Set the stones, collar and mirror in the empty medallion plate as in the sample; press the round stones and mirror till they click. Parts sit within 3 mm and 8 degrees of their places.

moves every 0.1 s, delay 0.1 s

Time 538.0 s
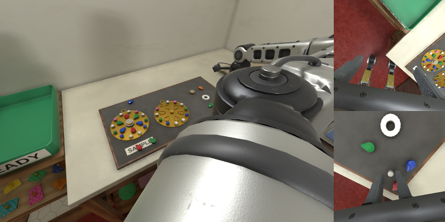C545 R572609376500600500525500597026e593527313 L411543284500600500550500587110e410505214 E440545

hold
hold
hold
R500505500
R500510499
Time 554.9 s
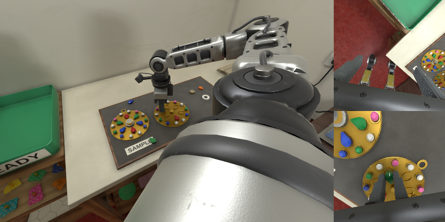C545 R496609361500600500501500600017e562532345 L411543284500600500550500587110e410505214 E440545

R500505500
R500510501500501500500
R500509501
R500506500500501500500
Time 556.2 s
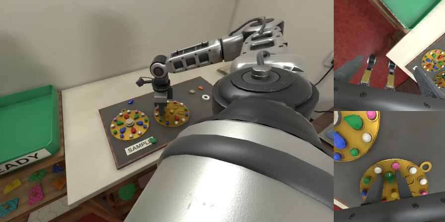C545 R496614361500600500502500600025e561532345 L411543284500600500550500587110e410505214 E440545

R500498500
R500491500
R500484498500501500506
R497483486500506500500
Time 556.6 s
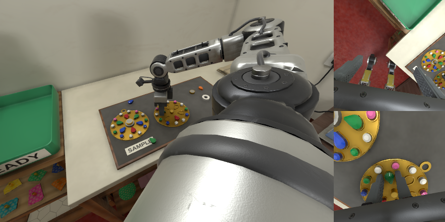C545 R496611361500600500502500600028e562532345 L411543284500600500550500587110e410505214 E440545

R494486472500512500500
R492492461500517500500
R491497455500520500500
R491500451499521500500
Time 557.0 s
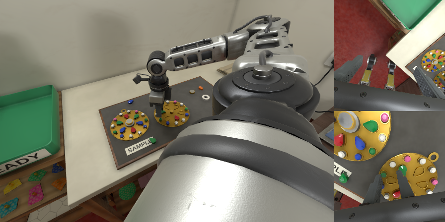C545 R493606351500600501517500598031e563531344 L411543284500600500550500587110e410505214 E440545

R491501451499520500500
R492503456500519500500
R493505463500517500500
R495508475499511500500
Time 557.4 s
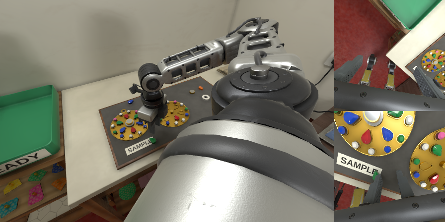C545 R489607329500600501548499588031e556534348 L411543284500600500550500587110e410505214 E440545

R497510486499506500500
R499507495
hold
R500500500
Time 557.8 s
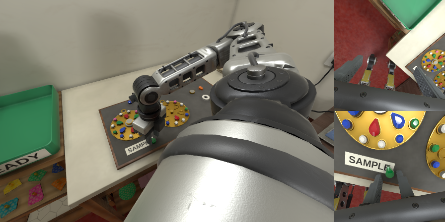C545 R488610323500600500555500584031e553535349 L412543284500600500550500587110e410505214 E440545

hold
R500501500
R500505501
R500510502
R500510501
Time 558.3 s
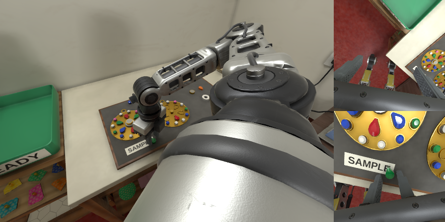C545 R488612324500600500555500584031e553536349 L411543284500600500550500587110e410505214 E440545

R500506500
hold
R500501500
R500500500500500500468
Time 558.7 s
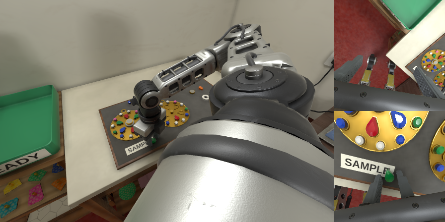C545 R488614324500600500554500584031e552536349 L411543284500600500550500587110e410505214 E440545

hold
hold
R500500500
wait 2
R500492500
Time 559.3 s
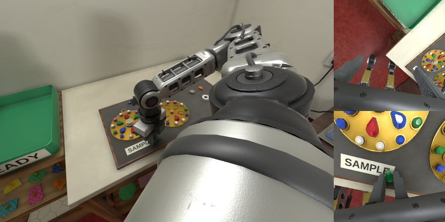C545 R488614324500600500555500584017e552536349 L411543284500600500550500587110e410505214 E440545

R501484502500498500500
R507478513500487500500
R514479527500473500500
R519487538500463500500
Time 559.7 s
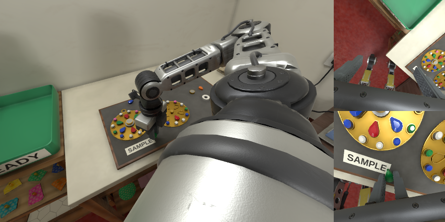C545 R490607327500600500543500590017e556534348 L412543284500600500550500587110e410505214 E440545

R522495542500457500500
R523500544500455500500e524496485 Le500500501
R523501545501454500500
R523500545501454500500
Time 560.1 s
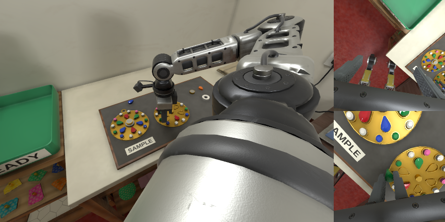C545 R500605348499600500475500597017e570530340 L411543284500600500550500587110e410505214 E440545

R524500544501453499500
R522502542501456500500
R519505538500461500500
R514508528500471500500
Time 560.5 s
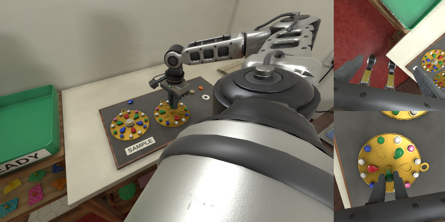C545 R510606365500600499423500564017e573529338 L411543284500600500550500587110e410505214 E440545

R508510516501482500500
R504508506501492500500
hold
R500501500
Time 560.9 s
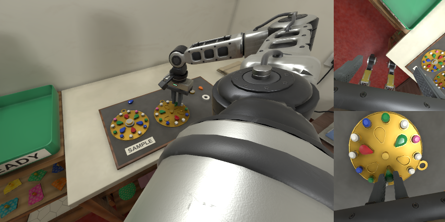C545 R512609370500600500414500551017e572529338 L411543284500600500550500587110e410505214 E440545

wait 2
R500501501
R499502502500499500500
R499505501
R499508500
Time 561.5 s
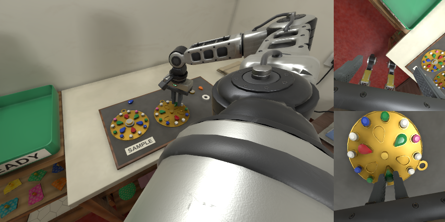C545 R512610370500600500413500550017e572529339 L411543284500600500550500587110e410505214 E440545

R500508500
R500506500
R500505500
R500504500
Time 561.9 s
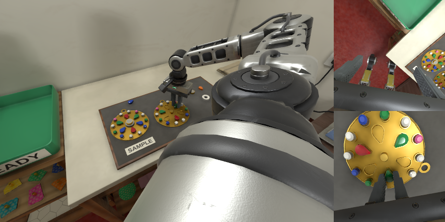C545 R512613370500600500413500550017e571529339 L411543284500600500550500587110e410505214 E440545

R500503500
hold
hold
R500501500500500500510
R500501500500500500508
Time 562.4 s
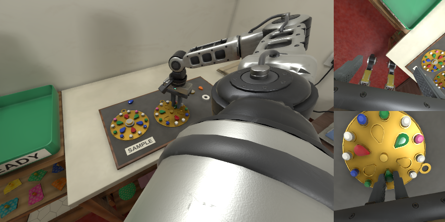C545 R512613370500600500413500550017e570529339 L411543284500600500550500587110e410505214 E440545

hold
hold
R500498500
R500490500
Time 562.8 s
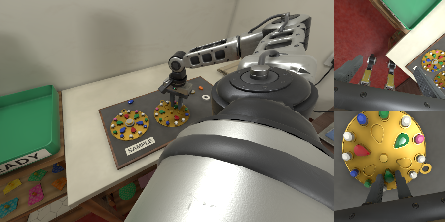C545 R512613370500600500413500550025e570529339 L411543284500600500550500587110e410505214 E440545

R504483501500504500506
R517482501500515500500e516499488
R531485502500526500500e522497481
R542492503500536500500e526496476
